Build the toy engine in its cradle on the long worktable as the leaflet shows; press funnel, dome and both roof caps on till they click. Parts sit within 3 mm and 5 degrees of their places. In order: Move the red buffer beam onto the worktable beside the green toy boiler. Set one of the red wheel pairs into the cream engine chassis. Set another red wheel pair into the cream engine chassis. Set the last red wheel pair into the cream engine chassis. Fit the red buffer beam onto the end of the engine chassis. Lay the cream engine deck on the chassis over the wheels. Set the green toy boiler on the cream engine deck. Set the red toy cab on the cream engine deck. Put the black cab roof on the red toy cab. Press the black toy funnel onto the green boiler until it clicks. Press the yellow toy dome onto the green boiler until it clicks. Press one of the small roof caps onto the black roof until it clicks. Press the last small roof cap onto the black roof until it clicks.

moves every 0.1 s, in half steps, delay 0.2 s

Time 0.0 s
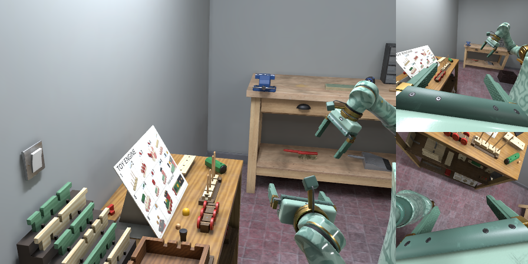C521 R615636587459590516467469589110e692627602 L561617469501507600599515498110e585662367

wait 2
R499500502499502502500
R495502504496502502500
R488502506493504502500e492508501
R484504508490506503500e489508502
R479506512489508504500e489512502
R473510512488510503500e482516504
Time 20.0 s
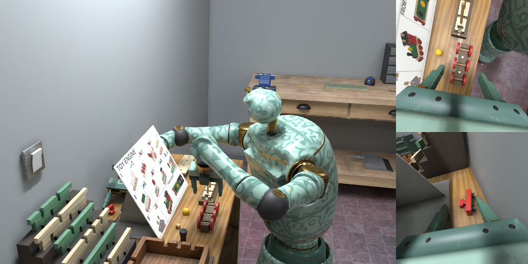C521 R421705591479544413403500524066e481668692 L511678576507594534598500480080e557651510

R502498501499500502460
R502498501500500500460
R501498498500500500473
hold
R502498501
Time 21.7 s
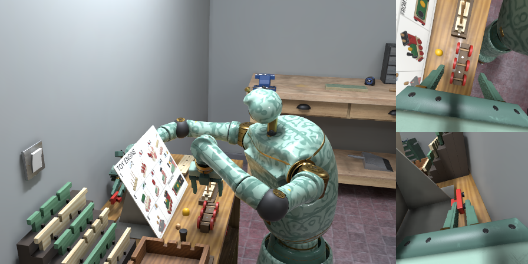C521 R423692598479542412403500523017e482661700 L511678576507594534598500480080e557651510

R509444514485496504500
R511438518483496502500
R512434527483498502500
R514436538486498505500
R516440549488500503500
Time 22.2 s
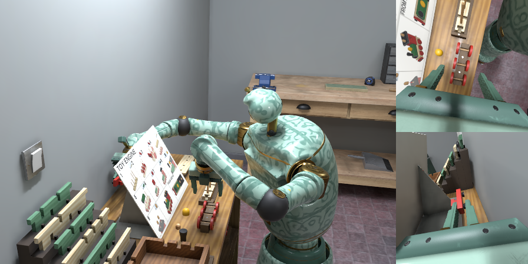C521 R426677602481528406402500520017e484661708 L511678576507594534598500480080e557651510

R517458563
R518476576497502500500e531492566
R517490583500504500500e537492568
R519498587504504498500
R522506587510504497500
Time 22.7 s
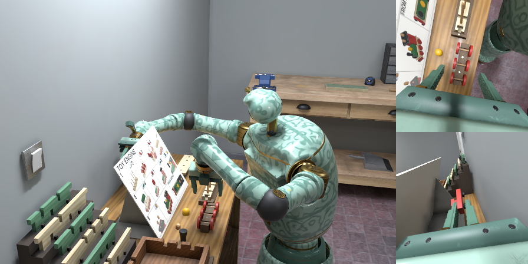C521 R430665619478521405402499522017e490660723 L511678576507594534598500480080e557651510

R522510587511504496500
R522512587512504497500
R523514582512504497500
R519512567512502497500
R514510548510502497500
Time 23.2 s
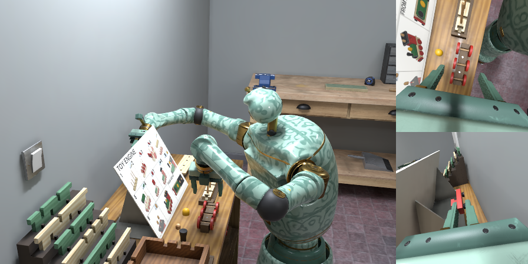C521 R436667643475529408404500527017e503659740 L511678576507594534598500480080e557651510

R508506526
hold
hold
hold
R500500500 L500500500
hold
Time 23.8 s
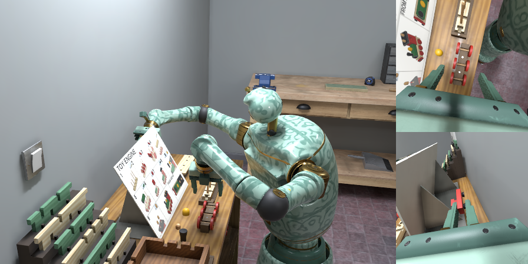C521 R439669652474535410404500528017e509659746 L511678576507594534598500480080e557650510

Re501488498 Le502494501
Re503482500 L502500501e506490502
R503498500e503482500 Le508490503
Re502482497 Le508490503
R500502500e502480497 Le508486503
Re502478497 Le509484504
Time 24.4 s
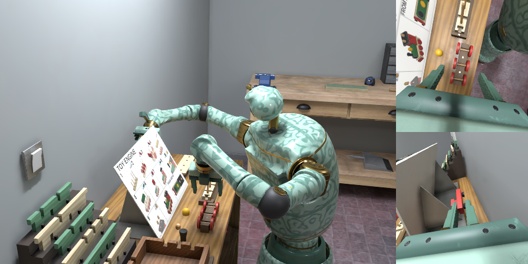C521 R439669652474534410404500528017e510656746 L511678576507594534598500480080e558649510

Re502474497 Le511482506
Re504470495 L502500501e512480507
R503502500e504472495 Le512480507
Re504470495 Le512478507
Re502472494 Le512478507
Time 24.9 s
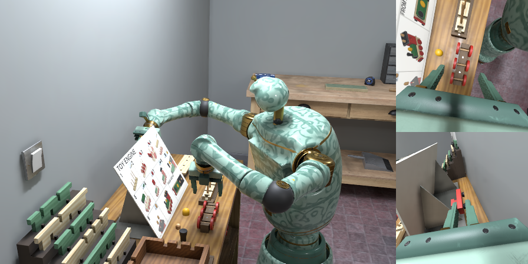C521 R438669652474534410404500528017e510649745 L511678576507594534598500480080e560644512

Re503472492 Le511478508
Re503472492 L502498501e511476508
Re502474491 Le511476508
R502500501e502474491 Le511476508
Re503474490 Le511476508
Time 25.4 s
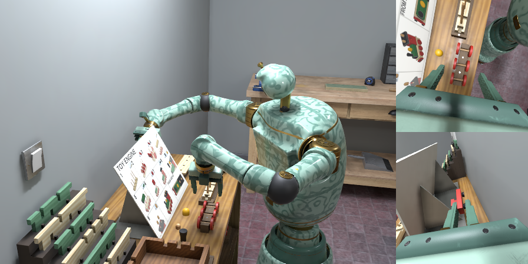C521 R438669652474535410404500528017e511642743 L511679576507594534598500480080e564638514

Re503476490 Le510476510
R500496500e501476488 L500498500e510476510
R500498500e501478488 Le508476509
Re503480490 L500498500e508478509
R502498501e503480490 Le507480510
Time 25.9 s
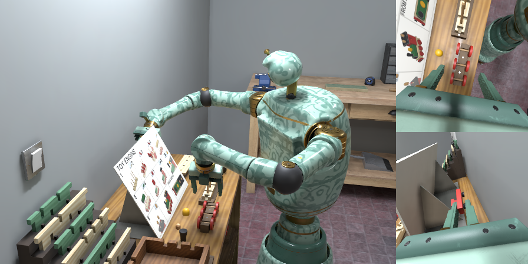C521 R438669652474535410404500528017e512635740 L511679576507594533598500480080e567631516

Re503480490 Le507480510
Re503486490 L502498501e507484508
Re502490491 Le504488505
R501496498e502490494 Le503488502
Re501492496 L502496501
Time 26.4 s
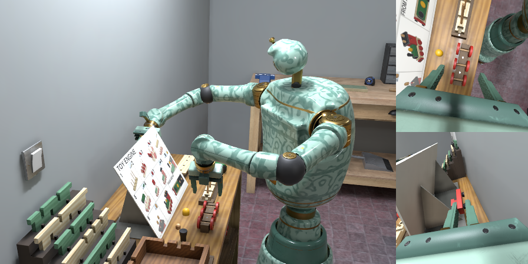C521 R439669652474535410404500528017e512630737 L511678576507594533598500480080e568626519

hold
hold
hold
hold
hold
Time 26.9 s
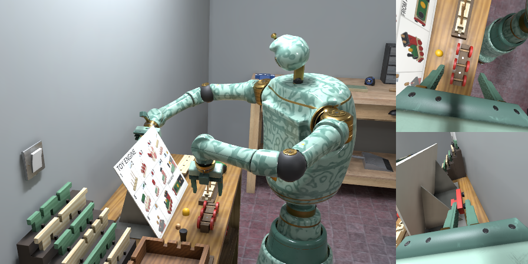C521 R439669652474535410404500528017e513628736 L511678576507594533598500480080e569624520

L501498498
L502498497 B500500499
L504498495500498500500 B500500497
L506498492 B500499495
L508498489500498500500 B500499493
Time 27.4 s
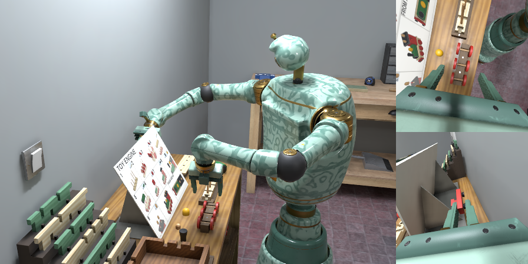C521 R439669652474535410404500528017e513628736 L511678576507594533598500480080e569624520

L511498486500496500500 B499499491
L512498481500496500500 B499499489
L513498480500494500500 B499498487
L514498475500494500500 B500498486
L516500475500494500500 B500498484
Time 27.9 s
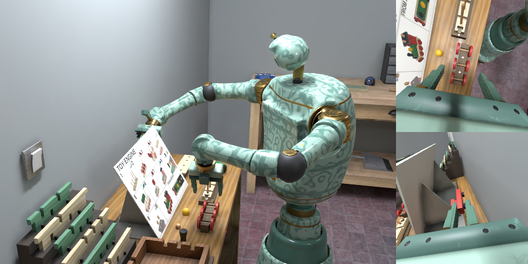C521 R439669658471535411405500531017e516628740 L511678576507594533598500480080e569624519

L517500470500494500500 B499498483
L518498469500492500500 B499498481
L521498468500492500500 B499498480
L521500466500492500500 B499497479
L522500464500492500500 B499497479
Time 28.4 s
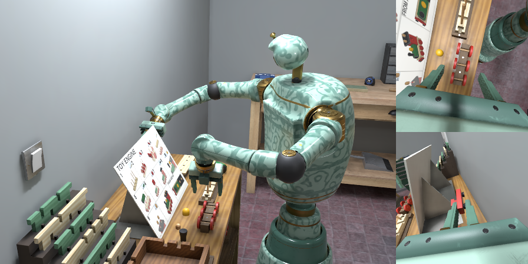C521 R441669671465535413407500537017e522628747 L511678576506594533598500480080e568624518

L522498464500492500500 B499497478
L523498462501492498500 B499497477
L524498461501490498500 B499497476
L522500461498490499500 B499497476
L522500461498492499500 B498497476
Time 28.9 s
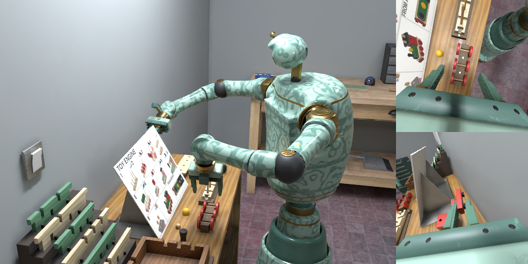C521 R444669688458535416411500545017e531628756 L511678576507594534598500480080e567623517

L523498462500492500500 B498497477
L523498462500490500500 B499498477
L523500462500490500500 B499498477
L520500463500492500500 B499497478
L521498466500492500500 B499497479
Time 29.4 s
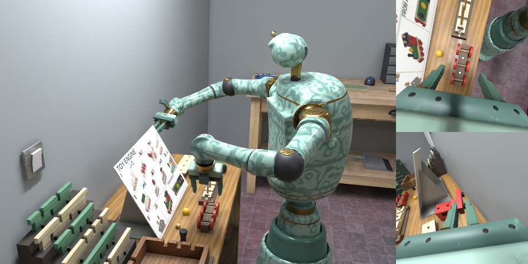C521 R449669705450535421415500553017e542628765 L511678576507594534598500480080e566622516

L518498469500492500500 B499498480
L518500469500494500500 B499498481
L517500470500494500500 B499498483
L515498474500494500500 B500498484
L515498476498494499500 B500498486
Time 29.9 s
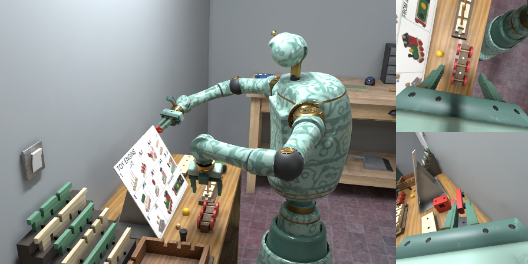C521 R454669719444535425420500560017e552628771 L511678576507594534598500480080e566621517

L513500480498496499500 B499498487
L512500481500496500500 B499498489
L511500486500496500500 B500499491
L507500488 B500499493
L503500492500498500500 B500500495
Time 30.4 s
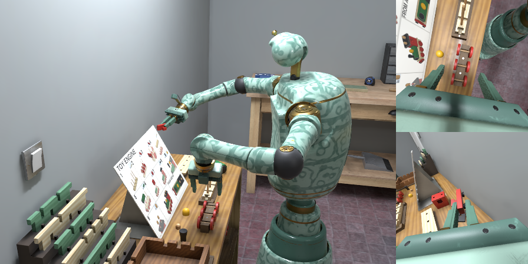C521 R458669728441535428423500563017e559628776 L511678576507594533598500480080e566621517

L504498495 B500500497
hold
hold
R503500500500498500500
R519500494500492500500
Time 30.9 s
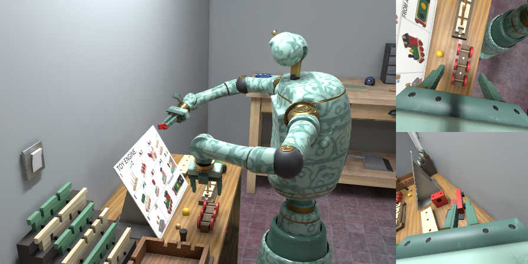C521 R459669730440535428424500565017e561628777 L510678576507594533598500479080e566620518

R540502487501484498500
R559502482501472498500
R572504477501466498500
R579506475501464498500
R580508473501462498500
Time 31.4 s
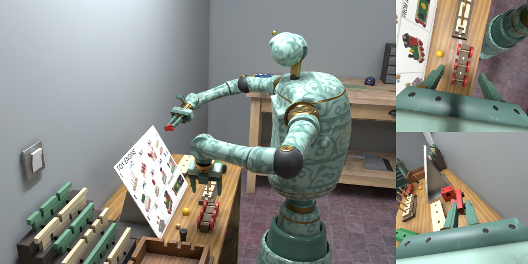C521 R469670727451536420415500552017e563628778 L510678576507594533598500479080e566620518

R580508473503462500500
R579510475503462500500
R579512475501462498500e503492502
R580514473501462498500
R579516475503462500500
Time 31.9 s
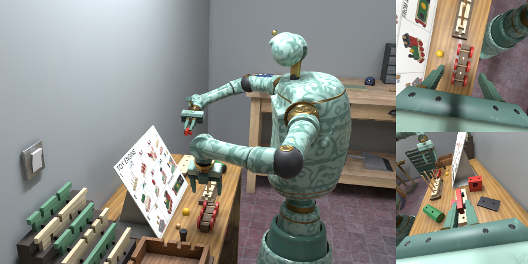C521 R490673719481539410402500520017e568627781 L510678576507594533598500479080e566620518

R579518475503460500500
R579522475503462500500
R580526473503462500500
R582530474503462500500
R579536475502462501500
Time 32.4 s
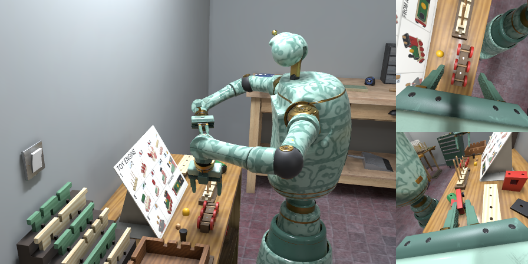C521 R511678712513541410401500486017e568627781 L510678576507594533598500479080e566620518

R578546476502462501500e483510490
R574556478503464500500e478512486
R559560482502472501500
R542560487502480501500
R525552494502490501500
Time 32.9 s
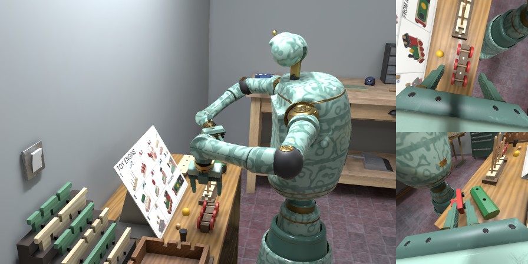C521 R532691705543543420412500453017e564630778 L510678576507594533598500479080e566620518

R511540498502496501500
R503520500
R501506498
R501500498500500500500
hold
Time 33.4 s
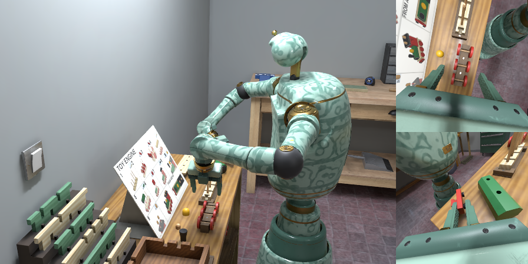C521 R537702703548544424415500447017e561636775 L510678576507594533598500479080e566620518

hold
R500506500
R500514500
R502516501
R502514501
R500512500
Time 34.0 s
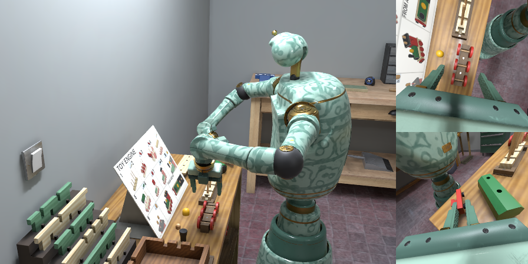C521 R537703703548544424416500446017e561637775 L510678576507594533598500479080e566620518

R500510500
hold
hold
hold
L496482489492500501500
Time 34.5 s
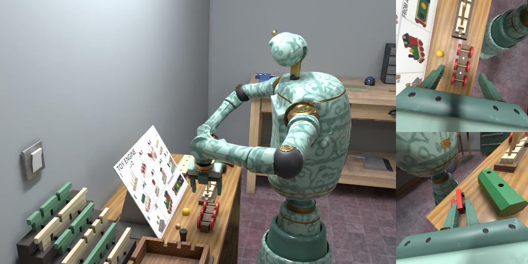C521 R537706703548544424415500447017e560638774 L510678576507594533598500479080e566620518

L489464474482500504500
L480450457472500507500
L471444443465500506500
L464444435462500507500
L462446434461500508500
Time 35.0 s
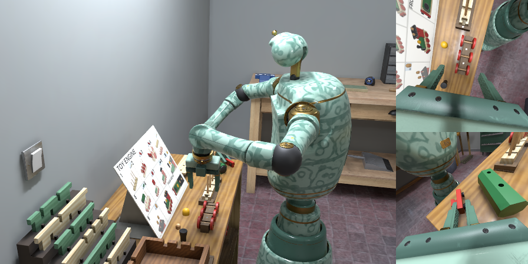C521 R537706703548544424415500447017e560638774 L507670569504598518598500479080e565618518

L465448434464500508500
L467452438467500508500
L474466451472500507500
L482480467479500504500
R500500500 L490490483
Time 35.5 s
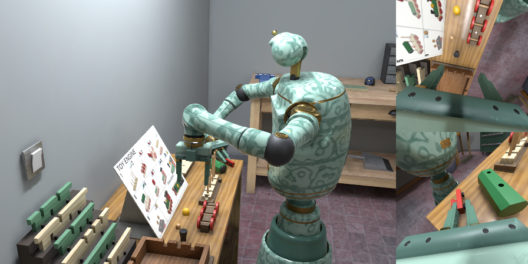C521 R537706703548544424415500447017e560638774 L498656552497599487598500480080e560612520

R500500500500500500514
hold
hold
hold
R501496498
R503476500
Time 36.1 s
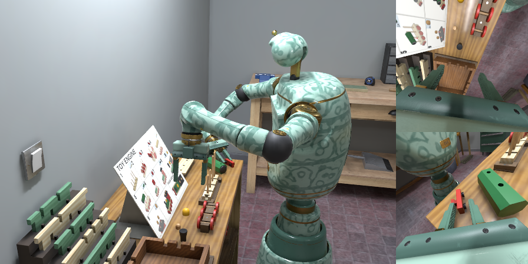C521 R537707703548544424415500447031e560638774 L496654549496598480598500480080e558610521

R500450500
R499424492503504502500
R496410479506508505500e524452525
R492410461511512506500e516452519
R489418444514516505540e506458512
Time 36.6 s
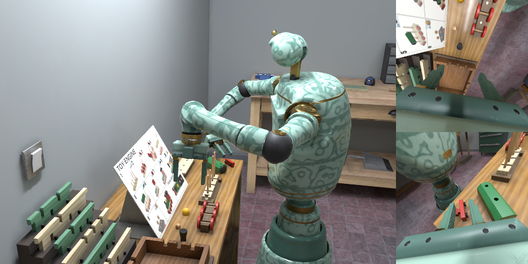C521 R536694702546546424414500449031e563634777 L496654549496598480598500480080e558610521

R487430430515518506540
R485438421514520508540
R484448415515522506520
R482454411518522506500
R481460408518520506500
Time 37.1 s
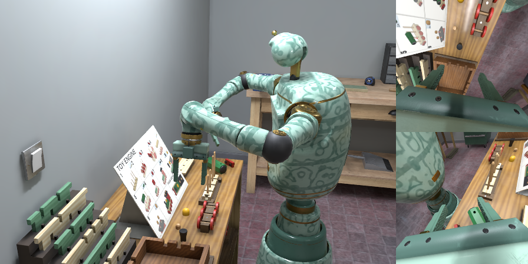C521 R532674684530559425407500463080e563623779 L496654549496598480598500480080e558610521

R481468406518522506500
R479474404518522506500e426446429
R481478403516522505500e425436411
R479484402518522503500e430434400
R479490402520522503500e437440387
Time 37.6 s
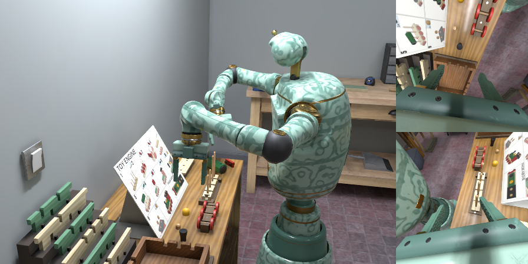C521 R527664658513572431402500482080e545612765 L496654549496598480598500480080e558610521

R477496400520522503500
R477504400519524502500
R479512402518522503500
R481520403519522502500
R478532406517520500500
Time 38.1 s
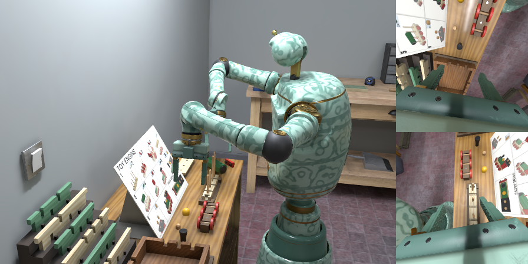C521 R522663631500583444400501502080e529597734 L496654549496598480598500480080e558610521

R481546413514518501500
R484566425512516501500
R487580438510512500500 L502498501
R488586449
R490582460
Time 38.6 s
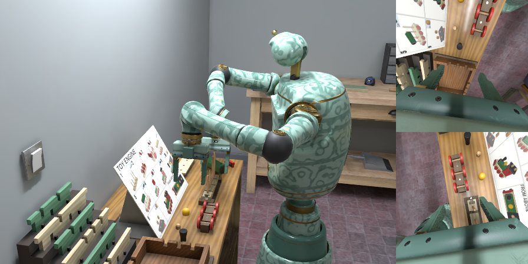C521 R517676608492590457402501518080e526599701 L496654549496598480598500480080e558610521

R493566472
R496546479
R498524489
hold
hold
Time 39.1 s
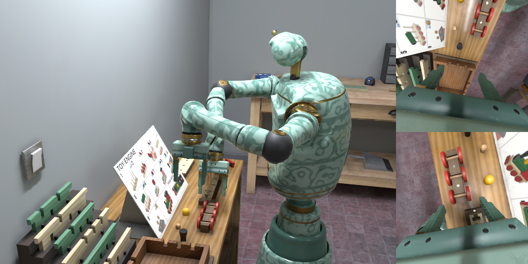C521 R515693599492591458402501520080e527613688 L496654549496598480598500480080e558610521

hold
hold
R502510491
R503518482
R503522480
R501522486
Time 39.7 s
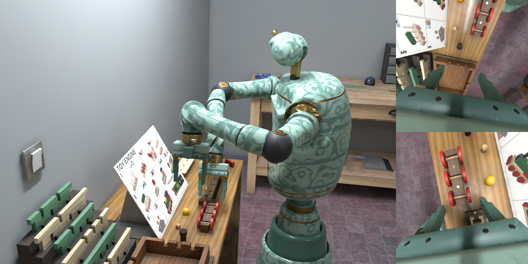C521 R515695597492591458402500520080e527615686 L496654549496598480598500480080e558610521

R500516490e504522491
R499510494e502520497
R500506497e500512500
Re500504500
hold
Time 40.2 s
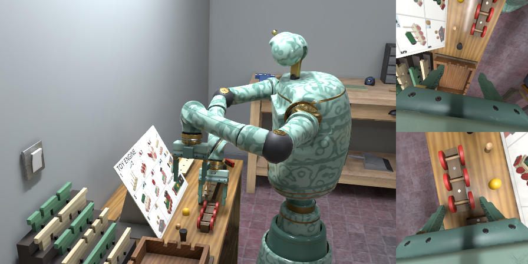C521 R515700594492591458402500520080e529620683 L496654549496598480598500480080e558610521

R502498501500500500460
R502498501500500500460
R502498501500500500460
R500498500500500500490
R500500500500500500490
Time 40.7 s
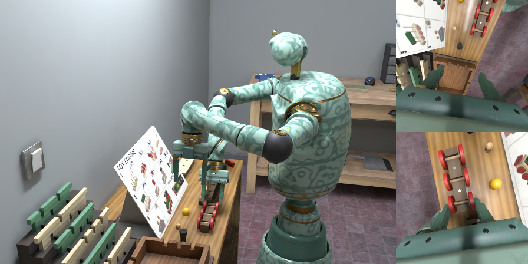C521 R515700594492591458402500520055e529621683 L496654549496598480598500480080e558610521

R502500501500500500490
hold
hold
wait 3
R500472500
R500444500
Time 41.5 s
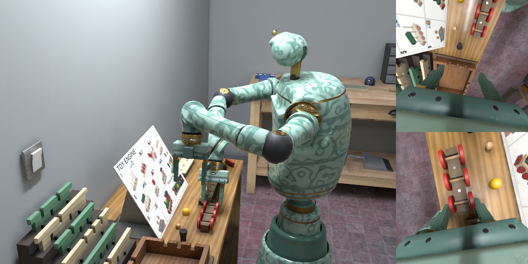C521 R515700594492591459402500520055e529621683 L496654549496598480598500480080e558610521

R502418501
R502402504
R503398520499500502500
R503404540
R503414562497500500500
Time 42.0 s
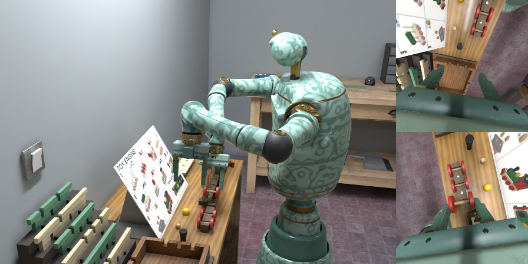C521 R515680595491590458402500520055e528610686 L496654549496598480598500480080e558610521

R504426578
R507440588496500499500
R506450595
R507460600496500499500
R507472603
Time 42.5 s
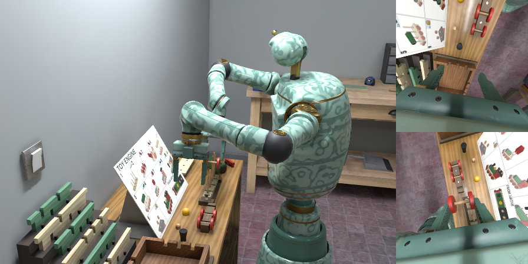C521 R516660614490589455402499520055e527594706 L496654549496598480598500480080e558610521

R508490606497500500500
R506506605497500500500
R505530586497500498500
R505550564498500499500
R502564534
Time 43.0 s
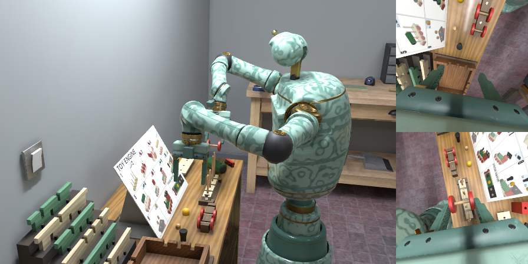C521 R518656642489587452402499521055e532591736 L496654549496598480598500480080e558610521

R502570514500500500500
R503570502
R502570501e489536492
R502570501
R502566501
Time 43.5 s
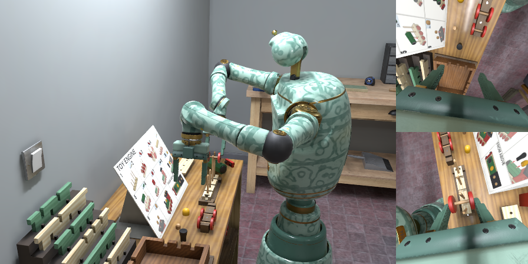C521 R518674649490587451402500520055e532602744 L496654549496598480598500480080e558610521

R500556500
R500544500
R502524501
hold
hold
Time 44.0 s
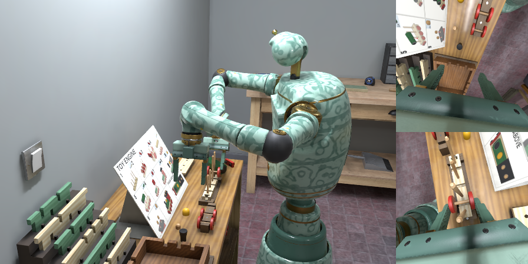C521 R518690649489587451402500520055e530612741 L496654549496598480598500480080e558610521

hold
R500504503498498499500
R499510504498498496500
R499512504
R500512503
R502514501
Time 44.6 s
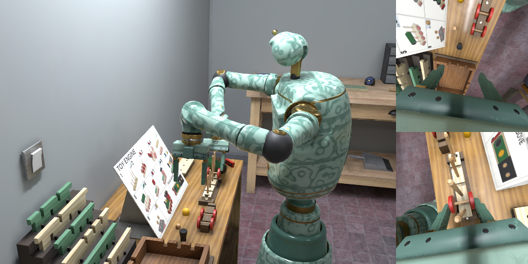C521 R518691649490587451402500520055e530614742 L496654549496598480598500480080e558610521

R501518498
R501520498500498500500
R502520501
R502520501
R500516500e496506495
